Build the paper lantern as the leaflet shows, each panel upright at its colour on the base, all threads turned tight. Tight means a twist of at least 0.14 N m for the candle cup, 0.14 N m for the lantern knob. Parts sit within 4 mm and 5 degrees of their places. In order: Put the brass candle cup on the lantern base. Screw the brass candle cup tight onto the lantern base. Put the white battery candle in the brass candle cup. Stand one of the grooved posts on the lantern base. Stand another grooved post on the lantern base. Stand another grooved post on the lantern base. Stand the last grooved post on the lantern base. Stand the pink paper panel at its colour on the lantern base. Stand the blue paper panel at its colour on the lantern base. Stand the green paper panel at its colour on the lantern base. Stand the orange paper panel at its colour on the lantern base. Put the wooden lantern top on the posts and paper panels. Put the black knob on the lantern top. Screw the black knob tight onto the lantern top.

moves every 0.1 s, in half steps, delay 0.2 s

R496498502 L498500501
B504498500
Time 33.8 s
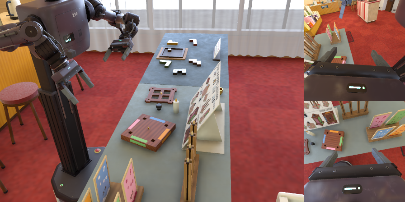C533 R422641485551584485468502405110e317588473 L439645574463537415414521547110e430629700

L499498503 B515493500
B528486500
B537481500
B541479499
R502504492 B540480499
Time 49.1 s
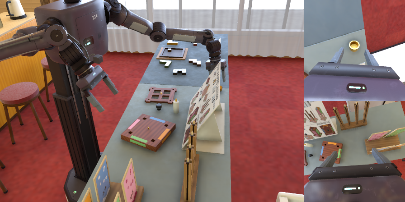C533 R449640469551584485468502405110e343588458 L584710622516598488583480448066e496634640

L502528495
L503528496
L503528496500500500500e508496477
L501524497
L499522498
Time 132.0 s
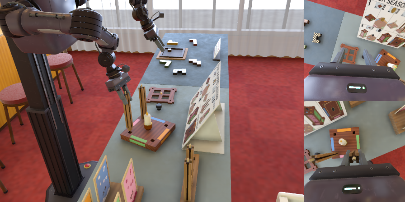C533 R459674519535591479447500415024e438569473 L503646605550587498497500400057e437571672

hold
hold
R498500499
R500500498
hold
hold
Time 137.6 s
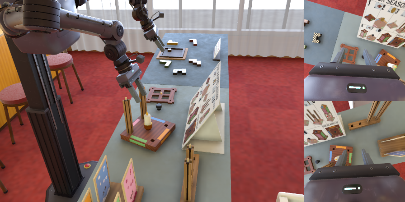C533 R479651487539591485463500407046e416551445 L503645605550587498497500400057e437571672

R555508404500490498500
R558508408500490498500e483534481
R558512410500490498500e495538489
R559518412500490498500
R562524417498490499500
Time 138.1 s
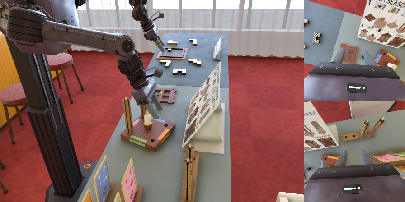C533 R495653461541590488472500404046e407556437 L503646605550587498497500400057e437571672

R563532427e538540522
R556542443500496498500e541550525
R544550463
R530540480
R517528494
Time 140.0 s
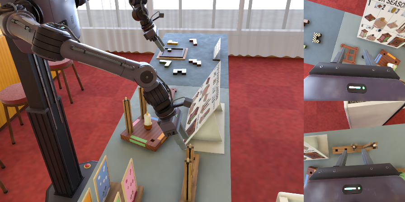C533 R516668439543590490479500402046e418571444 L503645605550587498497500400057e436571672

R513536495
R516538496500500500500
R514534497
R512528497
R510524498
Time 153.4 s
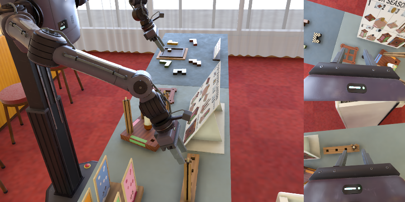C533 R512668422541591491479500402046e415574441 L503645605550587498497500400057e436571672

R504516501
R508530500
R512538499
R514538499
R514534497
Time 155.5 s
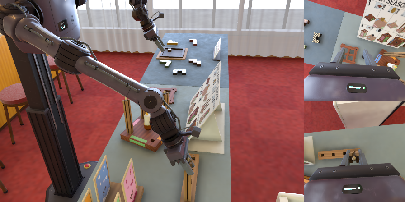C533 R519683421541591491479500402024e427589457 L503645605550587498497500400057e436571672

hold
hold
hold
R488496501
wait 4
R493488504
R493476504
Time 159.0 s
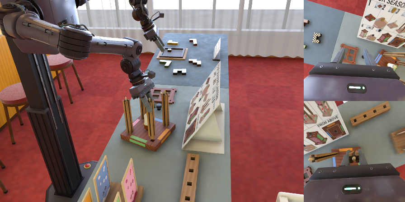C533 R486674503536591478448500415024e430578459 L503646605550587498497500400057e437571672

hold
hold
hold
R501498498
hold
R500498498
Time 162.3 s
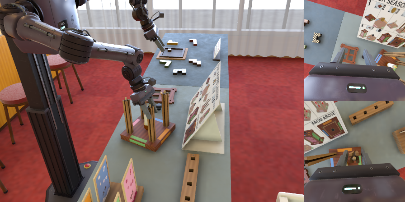C533 R487682502536591478447500415046e430582460 L503646605550587498497500400057e437571672

hold
hold
hold
hold
hold
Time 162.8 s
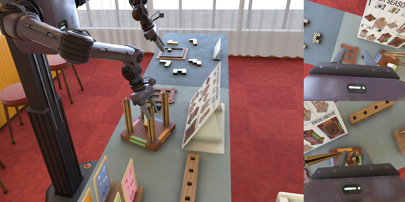C533 R487682502536591478447500415046e430582460 L503646605550587498497500400057e437571672

hold
hold
hold
hold
R498490499
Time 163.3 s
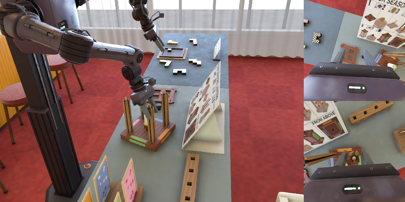C533 R487682502536591478447500415046e430582460 L503646605550587498497500400057e437571672

R498480499
R498462499
R496446499
R495432497e500460492
R497424495500504500490e501456496
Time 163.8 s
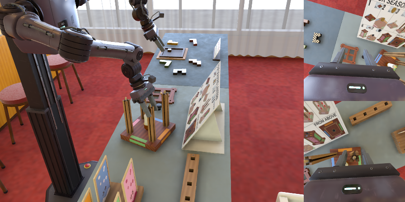C533 R487677502536591478447500415046e430580459 L503646605550587498497500400057e437571672

R493428481500514500500e501446498
R488436468500526500500e503440503
R484442450500532500500e496430501
R479450437498536500500e489432497
R477456423498538500500e482432492
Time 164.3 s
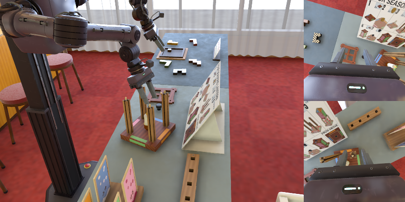C533 R486659498534591474438500421037e430566457 L503645605550587498497500400057e437571672

R475464415500538500500e474436488
R473474406500536500500e470460476
R472484400498536500500e464486463
R473496395498536500500e466502463
R472508394500536500500e466510463
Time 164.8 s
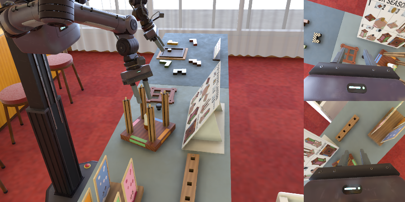C533 R480648478523590464415500447036e423549453 L503646605550587498497500400057e437571672

R473518395500536500500
R474528399498536499500
R473540404498536499500
R475546412500536500500
R476552419500536500500
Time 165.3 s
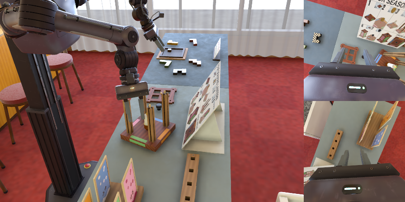C533 R473651449509590458402500479036e414552443 L503645605550587498497500400057e437571672

R476558428498536500500
R480556441498534500500
R485550456500528498500
R490536474500518498500
R493522487500508500500
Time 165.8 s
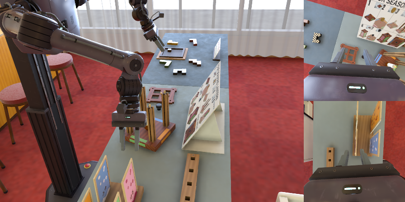C533 R467666428494590457401499513036e413562440 L503645604550587498497500400057e437571672

R497508495
hold
hold
hold
hold
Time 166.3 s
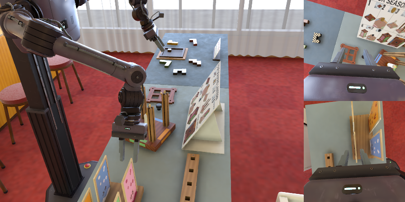C533 R466672424491590457402500521036e414566440 L503645605550587498497500400057e436571672

R497510497
R496524491e505522503
R494534485e500536502
R495538481500500498500
R493538481
R494532485
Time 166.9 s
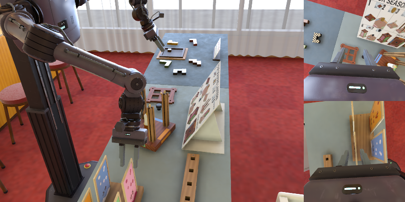C533 R466678421490590457402500521036e414570440 L503646605550587498497500400057e437571672

R496522491e501526504
R497512495e500526502
hold
hold
hold
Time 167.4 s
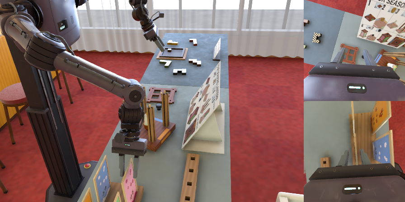C533 R465685418491590457402500521036e413576440 L503646605550587498497500400057e437571672

R498498500500500500465
hold
hold
hold
hold
hold
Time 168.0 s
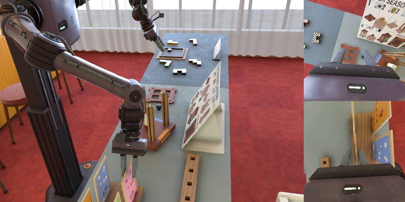C533 R465685418491590457402500521019e413577440 L503645605550587498497500400057e437571672

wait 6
R496498501
hold
hold
hold
R496492501
R496482501
R498462500
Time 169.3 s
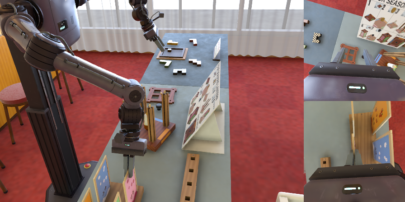C533 R465684418491590457402500521004e413577440 L503645605550587498497500400057e437571672

R498448500
R497444505500492500500
R498448507500484500500
R498448511500474500500
R500446516500466500500
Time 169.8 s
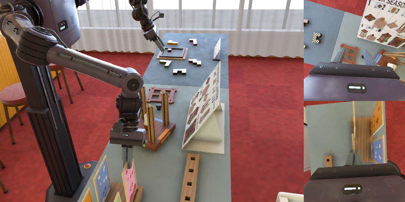C533 R465673419493590457401500517004e410571437 L503645605550587498497500400057e437571672

R501448520500464500500
R502450524500464500500
R501452529500464500500
R499450531500466500500e478470493
R501448537500468500500e483472496
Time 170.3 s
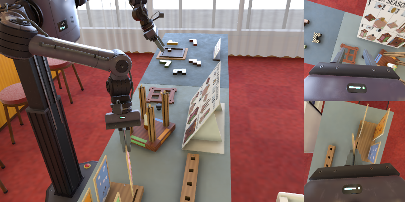C533 R466659424507590457401501485004e400563432 L503645605550587498497500400057e437571672

R500446541500466500500
R499446546500466500500
R500444551500466500500
R501444555500466500500
R501446557500468500500
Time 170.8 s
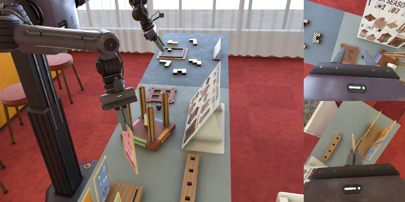C533 R467645435521590461411501454004e392557430 L503645605550587498497500400057e437571672

R500448562500468502500
R500448568500466502500e502468508
R500448570500466500500e503458512
R498450570500466500500e505466511
R499454574500466500500e509474510
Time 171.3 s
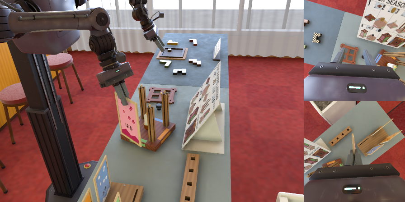C533 R467630452531590469430500428004e389551430 L503645604550587498497500400057e437571672

R500456576500466500500e510466514
R500460576502466500500e511460522
R498462577500466500500e511464520
R496466577500466500500e514474517
R498468577502468500500
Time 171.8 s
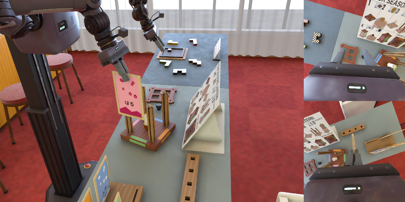C533 R468618473540590481457500410004e391541434 L503646605550587498497500400057e437571672

R498472577502466500500
R497476575500466500500
R497480573500466500500
R497484573500466500500e521484520
R497488571500466500500e521484520
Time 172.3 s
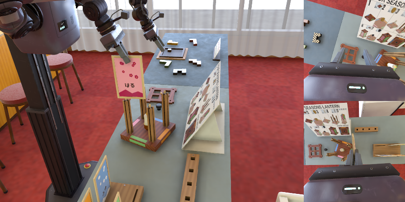C533 R468611494544590494487500401004e395535438 L503645605550587498497500400057e437571672

R496492567502466500500e521490518
R495496563502466500500
R496500559500466500500
R497504556500466500500
R497508554502466500500
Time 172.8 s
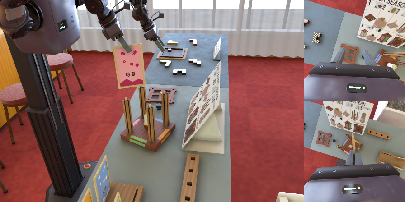C533 R468609513543590508520500402004e401532443 L503645605550587498497500400057e437571672

R495510548502468500500
R494512543500468500500
R492516537500466500500
R494518534502466500500
R494522528502466500500e514510505
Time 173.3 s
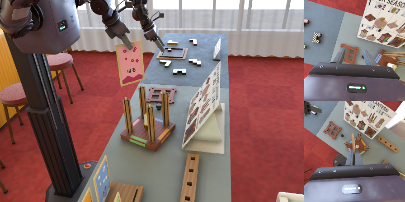C533 R467612527538590521550500413004e407533447 L503646605550587498497500400057e437571672

R493524524500466500500
R493526522500464500500
R493530520500464500500
R493530514500468500500
R494528508500476500500
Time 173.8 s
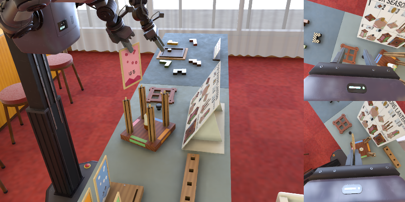C533 R466619535529590533576500435004e411536448 L503646605550587498497500400057e437571672

R495522503502486500500
R496512501
R496506499500498500500
hold
hold
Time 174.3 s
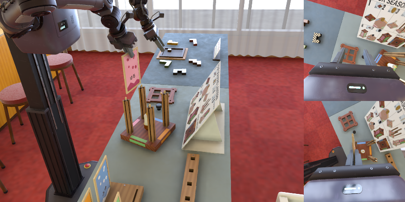C533 R466625537523590538585500447004e414540448 L503646605550587498497500400057e437571672

hold
hold
R497498497
R497498495
hold
hold
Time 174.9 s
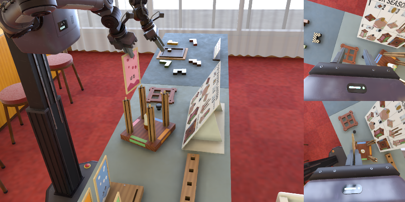C533 R466625537523590537585500448004e414540448 L503646605550587498497500400057e437571672

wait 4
R497502497
R497504497
R497510497
R497514497
R496514499
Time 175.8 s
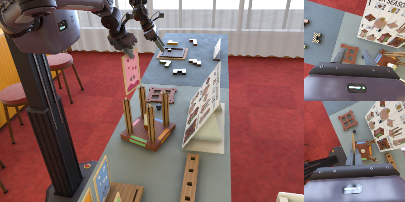C533 R466626536523590537585500448004e414540448 L503646605550587498497500400057e437571672

R496514499
R496514499500500498500
R498514499
R498514499
R497514497
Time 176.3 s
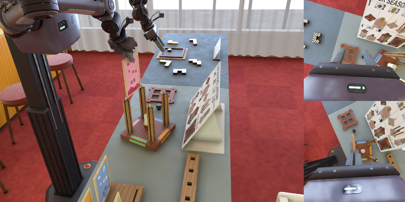C533 R466630536523590537585500448004e415542448 L503646605550587498497500400057e437571672

R497508497
R498502499
hold
hold
R496510499
R496526499
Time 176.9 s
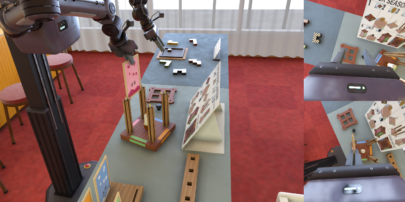C533 R466633536523590537585500448004e416544448 L503646605550587498497500400057e437571672

R498548499e515520504
R498568499e523532509
R498580499e525542508
R497584497
R497584497
